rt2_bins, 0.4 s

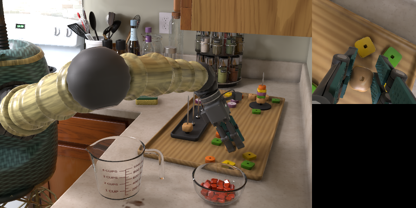R 678 -442 975, 41 -28 -87, -56 -83 0, 32. Base. Camera 76 -1314 1490, 34 87 -36, 93 -37 0

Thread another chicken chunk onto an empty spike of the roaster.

0 140 170 170 127 128 118 187 128 128 128
